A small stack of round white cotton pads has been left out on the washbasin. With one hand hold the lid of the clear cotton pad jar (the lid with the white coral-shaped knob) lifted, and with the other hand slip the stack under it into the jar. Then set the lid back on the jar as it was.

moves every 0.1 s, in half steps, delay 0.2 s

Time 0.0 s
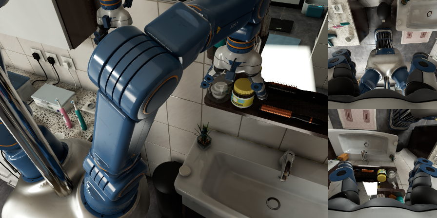C546 R537617380500600500410500543115t500428616i515570617m485570617e487557321 L458614434500600500590500456114t500572616i515429617m485429617e390556398

hold
R500504500 L500504500
R500512500e500514500 L500514500e500514500
R500526498e500528500 L500526500e500528500
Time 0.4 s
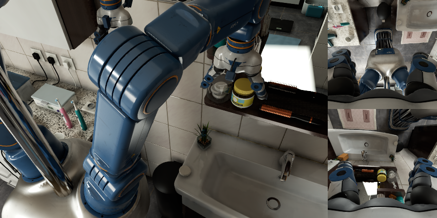C546 R537618380500600500410500543115t500428616i515570617m485570617e487557321 L458614434500600500590500456114t500572616i515429617m485429617e390556398

R500538498e500538500 L498536500e500538500
R500546500e500540500 L500546500e500540500
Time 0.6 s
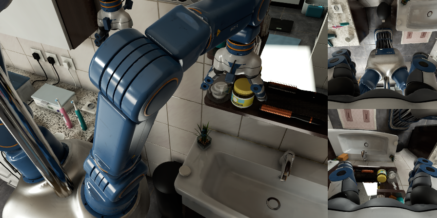C546 R537620380500600500410500543115t500428616i515570617m485570617e487558321 L458617434500600500590500456114t500572616i515429617m485429617e390557398

R498548500e500540500 L500548498e500540500
R498542500e500540500 L500542498e500540500
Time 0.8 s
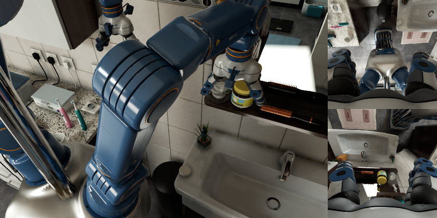C546 R537625380500600500410500543115t500428616i515570617m485570617e487562321 L458621434500600500590500456114t500572616i515429617m485429617e390561398

R500538500e500540500 L500538500e500540500
R500538500e500540500 L498538500e500540500
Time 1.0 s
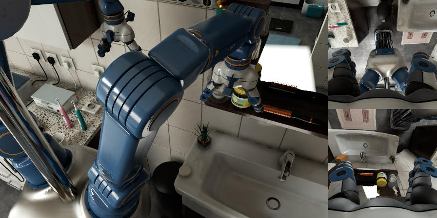C546 R537629380500600500410500543115t500428616i515570617m485570617e487566321 L458626434500600500590500456114t500572616i515429617m485429617e390566398

R500538500e500540500 L498538500e500540500
R500538500e500540500 L500538500e500540500
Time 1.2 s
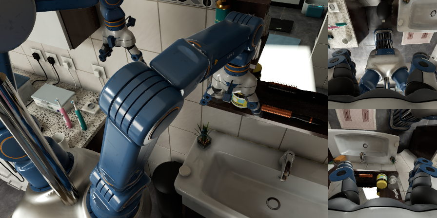C546 R537635380500600500410500543115t500428616i515570617m485570617e487571321 L458631434500600500590500456114t500572616i515429617m485429617e390570398

R500540498e500540500 L500542500e500540500
R500540498e500540500 L500540498e500540500
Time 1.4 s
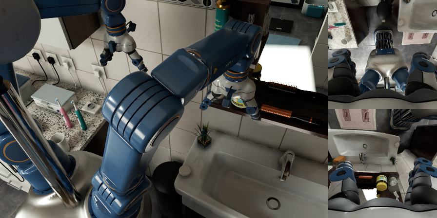C546 R537639380500600500410500543115t500428616i515570617m485570617e487576321 L458636434500600500590500456114t500572616i515429617m485429617e390575398

R500538500e500540500 L500538498e500540500
R498538500e500540500 L500538500e500540500
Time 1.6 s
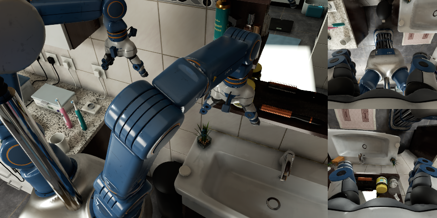C546 R537644380500600500410500543115t500428616i515570617m485570617e487580321 L458641434500600500590500456114t500572616i515429617m485429617e390579398

R498538500e500540500 L500538500e500540500
R500534500e500540500 L500534500e500540500
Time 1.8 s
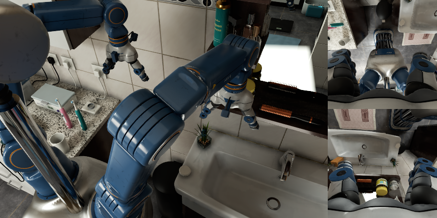C546 R537648380500600500410500543115t500428616i515570617m485570617e487585321 L458645434500600500590500456114t500572616i515429617m485429617e390584398

R500526500e500538500 L500526500e498538500
R500514500e500524500 L498512500e498524500
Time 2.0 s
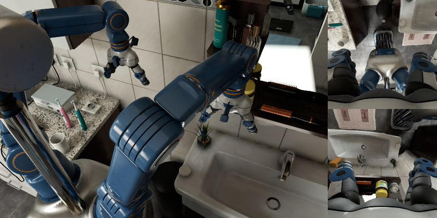C546 R537652380500600500410500543115t500428616i515570617m485570617e487589321 L458649434500600500590500456114t500572616i515429617m485429617e390588398

L498502500
L500500498
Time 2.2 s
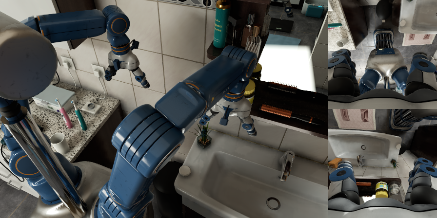C546 R537655380500600500410500543115t500428616i515570617m485570617e487593321 L458652434500600500590500456114t500572616i515429617m485429617e390593398

L500502498
hold
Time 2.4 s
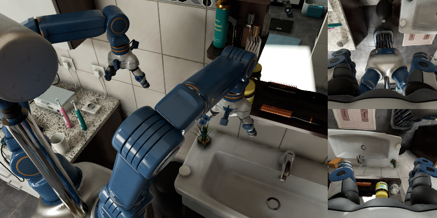C546 R537655381500600500410500543115t500428616i515570617m485570617e487594321 L458651434500600500590500456114t500572616i515429617m485429617e390594398

Li500501500m500501500
R504502502500502496500t500505500i500494500m500494500 L502508498498496498500t500495500i500506500m500506500
R513506507501502488500t500511500i500488500m500488500 L506520499494492495500t500488500i500512500m500512500
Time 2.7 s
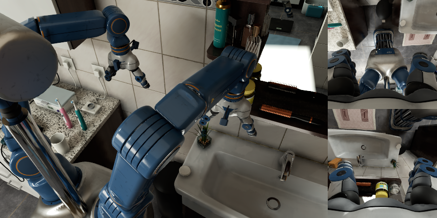C546 R537655380500600500410500543115t500428616i515570617m485570617e487594321 L458652434500600500590500456114t500572616i515429617m485429617e390594398

R525510515504504478500t500511500i500489500m500489500 L510534499491486491500t500488500i500511500m500511500
R534514524507506473500t500510499i500490499m500490499 L514546497489478487500t500489499i500511499m500511499
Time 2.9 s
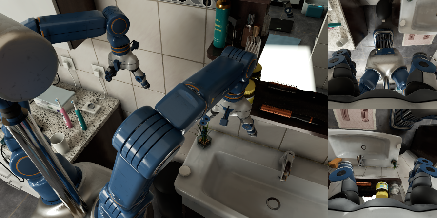C546 R537655381501600500410501544115t500429616i515569618m485569618e487594321 L459652434501600499591499458114t500571616i515431618m485431618e390594398

R539514528509504469500t500510499i500490499m500490499 L517554496487476487500t500499500i500501500m500501500
R541516530510502465500t500511500i500489500m500489500 L519558494486474484500t500491501i500508501m500508501
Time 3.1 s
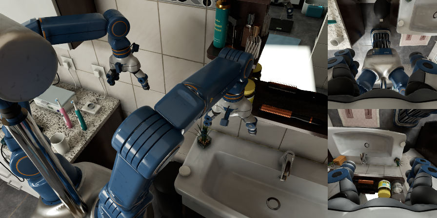C546 R540656382509600501411507545101t500437617i515561618m485561618e487594321 L460656434504600496592495462101t500563617i515439618m485439618e390594399

R543516533514500465500t500511500i500488500m500488500 L521558494484474482500t500497500i500502500m500502500
R540514536517498468500t500512500i500488500m500488500 L519558494484474484500t500492500i500507500m500507500
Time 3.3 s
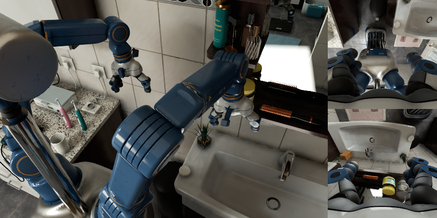C546 R544658385521598504413516547091t500442616i515556618m485556618e487594322 L462662434510599492595488472092t500559616i515444618m485444618e390594400

R536512538521494470500t500511500i500488500m500488500 L519560494486472484500t500501499i500500499m500500499
R534512540523490472500t500512500i500488500m500488500 L519562496486472484500t500496500i500503500m500503500
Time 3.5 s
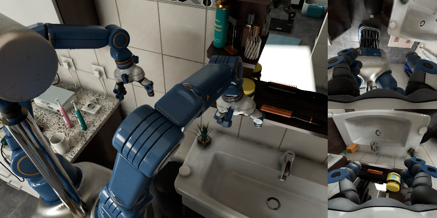C546 R549660389533594509416525548079t500448616i515550618m485550618e487594322 L464669433517598487597481483087t500556617i515446618m485446618e391595402

R528510541525488474500t500512500i500488500m500488500 L519562496483474486500t500502500i500498500m500498500
R524510541528484479500t500512500i500488500m500488500 L521562494481474488500
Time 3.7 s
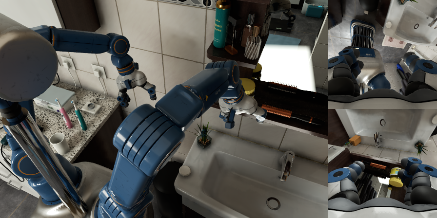C546 R553661394544588517418531549066t500455616i515543618m485543618e488594322 L466676432524596484596474494083t500554616i515448618m485448618e391596403

R518510540530482485500t500513500i500487500m500487500 L523562494481474488500
R512508539529480489500t500503499i500497499m500497499 L523564494481474490500t500501499
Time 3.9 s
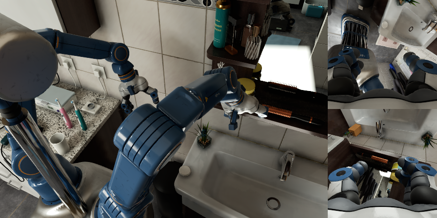C546 R556663398551582527420535548054t500461616i515537618m485537618e488594323 L468683432531593480595469506083t500553616i515448618m485448618e393597406

R508506537529480491500t500510496i500491497m500491497 L521566494481474492500
R504504535529478495500t500505500i500495500m500495500 L521566494481474492500
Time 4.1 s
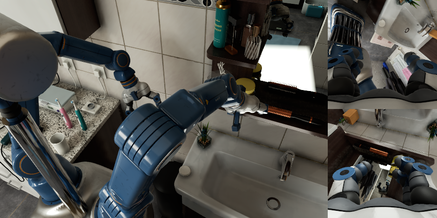C546 R558664402553577536419534547044t500466616i515532618m485532618e488594323 L470688431536591478593467516085t500555617i515447618m485447618e396599409

R499502526524482498500t500507498i500494499m500494499 L517552494483478494500
R499498514516490498500t500511496i500491497m500491497 L511532495490486497500
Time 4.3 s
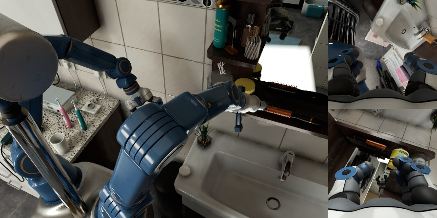C546 R560665407552568551416532544035t500470615i515528617m485528617e489595323 L473697431543587474589465530086t500555616i515446618m485446618e399602414

R499498506510494499500t500499500i500499500m500499500 L504518496494492497500
R500498504506494501500t500504499i500496499m500496499e513506489 L504514498494494497500
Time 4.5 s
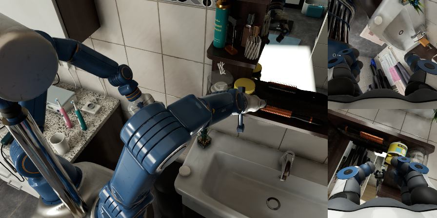C546 R560665411549562561413528540027t500475615i515524617m485524617e491595323 L476704430547584472585466541086t500555616i515446618m485446618e401605418

R497498506506492501500t500495503i500503502m500503502 L506516499494494497500
R499500508508492501500 L506518499494494497500
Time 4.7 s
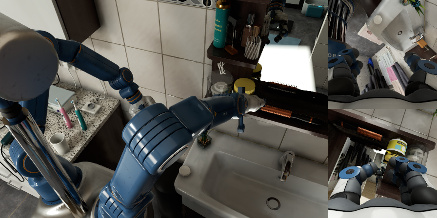C546 R560665411548559565412527540018t500480613i515520615m485520615e491595323 L476706430549583472583466544086t500555616i515446618m485446618e401606420

R501500506508494501500 L504516498494494499500
R497500506508494501500t500498501 L504516498494494499500
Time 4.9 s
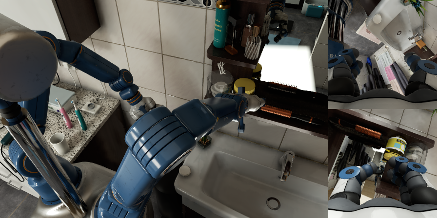C546 R559665412546559566412527538020t500478614i515520616m485520616e493596322 L477707430550582472582466546086t500555616i515446618m485446618e402607422

R495498508510492501500 L508524497492492497500
R495498512512488501500 L510534497490488497500
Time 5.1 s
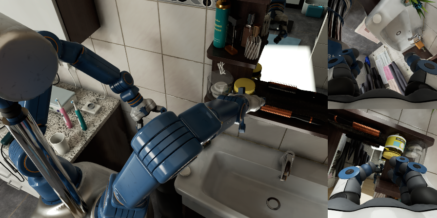C546 R559665413544556570410525536024t500476616i515522617m485522617e495598320 L477710430551581471580467550086t500555616i515446618m485446618e402609424

R495500514514486503500 L513538495488486499500
R494500516518486504500 L517544496486484499500
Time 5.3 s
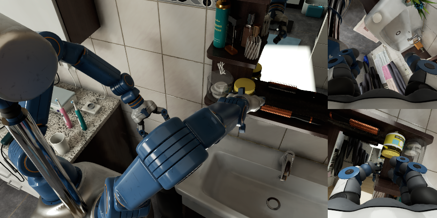C546 R559665414543554572410524535025t500475616i515523617m485523617e498599317 L478712429552580470579468552086t500555616i515446618m485446618e403611426

R490496515521482506500 L521556494482480498500
R484494516523476506500 L521566494478476500500
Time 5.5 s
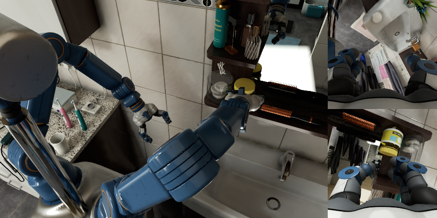C546 R558664416537550578407521531026t500475616i515523617m485523617e503603313 L480717429555578469575470559086t500555616i515446618m485446618e404615430

R482496516525474507500 L523572494476476502500
R483494512525474509500e578632442 L525572493476476502500
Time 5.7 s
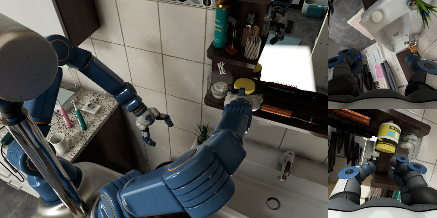C546 R558664417533545583406518528026t500475616i515523617m485523617e510610307 L481721429557576468572473564086t500555616i515446618m485446618e405621435

R481490510523474510500 L525572493476476502500
R479488508523472510500 L523572494476474504500
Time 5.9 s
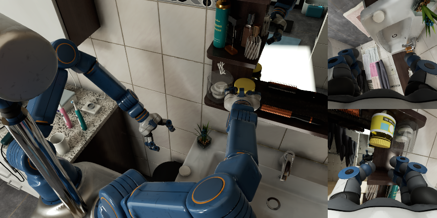C546 R555664419521536591402512518026t500475616i515523617m485523617e520623300 L485731428560572467564481575086t500555616i515446618m485446618e407629441

R479490510523472508500 L523574494475476505500
R482496520523474508500 L525574495477478506500
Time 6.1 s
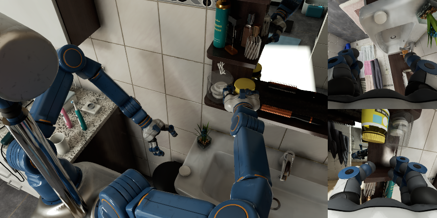C546 R553663421510528595401506509026t500475616i515523617m485523617e528638295 L488740427563570466557489582086t500555616i515446618m485446618e407639446

R489508547525478509500 L525568495477478506500
R491518567523484506500 L521560494479480504500
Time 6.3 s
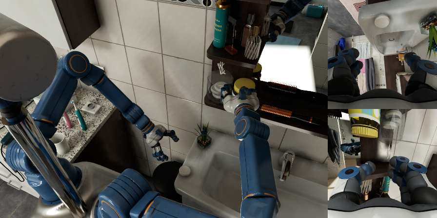C546 R551662422499520598400503498026t500475616i515523617m485523617e534655293 L490748426565568465549499587086t500555616i515446618m485446618e409649449

R494520562518490504500 L514548497486484503500e497562510
R496514542512494501500 L508530499490490501500e495540506
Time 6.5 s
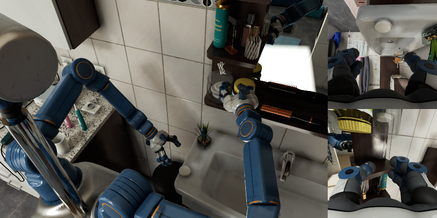C546 R550662426489510599401500489026t500475616i515523617m485523617e539670298 L493756426566566464541508591086t500555616i515446618m485446618e411658451

R496506518e506518521 L502512496
R500500502502500500500e502498504
